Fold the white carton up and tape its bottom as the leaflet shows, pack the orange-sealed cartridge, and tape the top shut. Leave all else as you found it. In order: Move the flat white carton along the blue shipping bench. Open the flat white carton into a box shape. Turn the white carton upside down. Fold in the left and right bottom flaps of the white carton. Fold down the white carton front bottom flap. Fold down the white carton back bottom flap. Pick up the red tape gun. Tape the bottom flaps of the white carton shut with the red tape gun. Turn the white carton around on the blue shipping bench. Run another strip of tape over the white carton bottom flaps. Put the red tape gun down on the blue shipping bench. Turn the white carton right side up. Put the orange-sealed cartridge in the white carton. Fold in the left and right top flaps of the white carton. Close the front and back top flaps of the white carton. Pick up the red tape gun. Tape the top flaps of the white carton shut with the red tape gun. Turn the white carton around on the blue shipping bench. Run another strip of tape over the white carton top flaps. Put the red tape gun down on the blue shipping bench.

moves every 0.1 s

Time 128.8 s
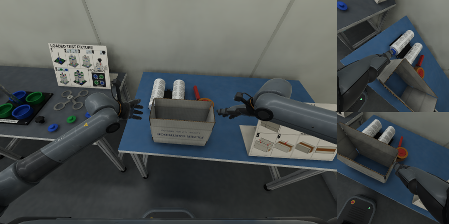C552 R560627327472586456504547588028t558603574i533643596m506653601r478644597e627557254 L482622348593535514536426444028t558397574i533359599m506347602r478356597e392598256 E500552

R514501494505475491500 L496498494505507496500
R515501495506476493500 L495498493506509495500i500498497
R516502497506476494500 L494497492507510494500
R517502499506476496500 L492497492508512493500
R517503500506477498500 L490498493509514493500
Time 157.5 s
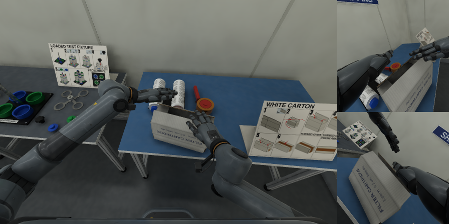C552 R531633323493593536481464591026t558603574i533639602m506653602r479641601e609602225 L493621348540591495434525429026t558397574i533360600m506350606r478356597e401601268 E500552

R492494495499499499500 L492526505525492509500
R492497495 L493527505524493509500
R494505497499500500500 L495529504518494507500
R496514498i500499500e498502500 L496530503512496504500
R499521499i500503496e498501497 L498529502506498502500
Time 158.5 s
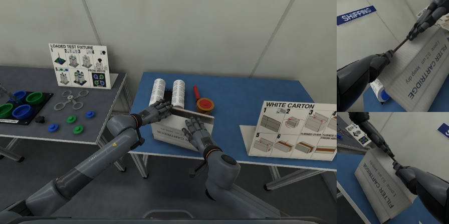C552 R528645323493593535480464591027t558603574i533639602m506654600r478643599e605605225 L489646351528591531439542433027t558397574i533358598m506350605r478356597e407613250 E500552

R504513508i500503496r500502497 L497514491i500499498
R504514510m500499500 L497514490m500497496
R503514510m500498502r500501497 L497515489i500499498m500497495
R503515509i501504494m500499502r500501497 L497517490i500499498m500496495
R504519507r500501497 L497520492i500500498m500497495
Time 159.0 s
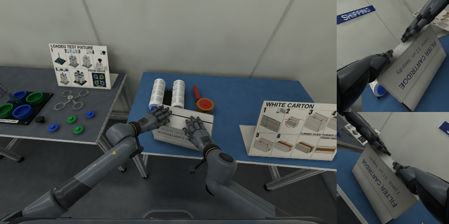C552 R529651327493593536480463591028t558603574i533642598m506654600r478644597e604607226 L488652346529591531439542433028t558397574i533357596m506348603r478356597e407614244 E500552

R503520506i500503495m500498502r500500497 L498520495i500500498m500497495
R503520504e498502505 L498521496i500503502m500502501
R503519503i500498501m500498503r500498499 L498520496i500501498m500503501
R503515502i500499499r500501497 L498517496t499499500i500503501m500500497r500501501
Ri500497502r500499501 L498515497497501503500t501500500i500501499m500502500r500502502
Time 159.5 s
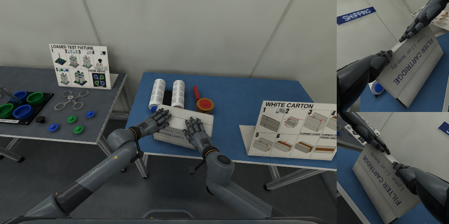C552 R530656329492592539479460589032t558603574i534646592m506657597r478646592e602608227 L488657345531589533440545434029t556396574i534356593m506345598r478354594e408615242 E500552

Ri500496502m500496505r500498502 Lt501500500i500500499m500501498r500503503
Rr500497504 Lt503501501i500501500m500502501
Ri500497501m500495506 Lt503502501m500502502r500502503
Rt501500500i500498500r500497505 Li500501502m500502503
Ri500497502m500494507 Li500501502m500502504r500503504
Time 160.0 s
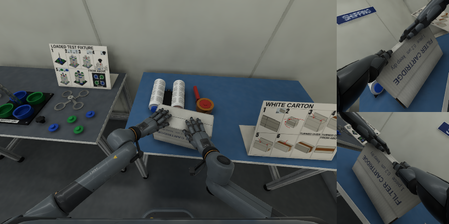C552 R530656329492592539479460589032t559603574i534645590m506657597r478646593e602609226 L488657345531589532440545434029t556396574i534356593m506346597r478353594e407614242 E500552

Rt499500500i500497504m500493508r501496506 Li500501503r501505506
Rm500492508 Lt502501501i500502503m500502504
Rt499500500i500497505m500492508r501496506 Lt504502501r501505506
Ri499497505m500491509r501496506 Lt505502501i500502503m500503504r501505506
Ri499496505m500491509r501495506 Lm500503504r501506507
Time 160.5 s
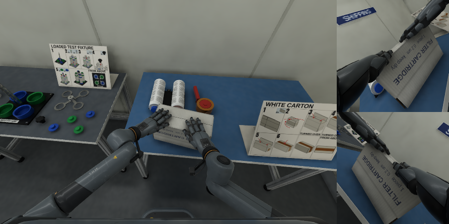C552 R530656329492591540480460589030t558603574i534644593m506655599r478646595e601609226 L488657345531589533440545434029t556396574i534356594m506346599r478354595e407614242 E500552

Ri499496505m500492507r501495506 Li500502503m500503504
Ri499496505 Lm500503505
Ri499496506m500494505r501495506 Lt506503500m500503504
Rm500494505 Li500502503m500504505
Rr501494507 Li500503503
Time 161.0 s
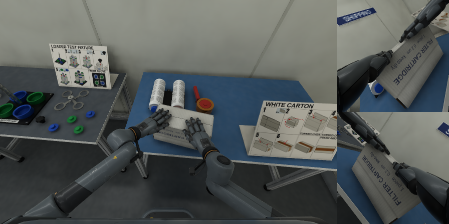C552 R530656329492592540480460589030t558603574i534645593m506655597r478646595e601609226 L488657345531589533440545434029t557397574i533356595m506346600r478355596e407614242 E500552

Rm500493506r501493508 Lt504502500i499503504
Rm500493507 Lt505502500r501506507
Ri499495507m500493508 Lt506502500i499503504m500505505
Ri499494507m500493508r501492508 Li499504505r501506506
Ri499493509m500493509 Lt505502500r501505505
Rm500492509r501492509 Lm500505506r501506506
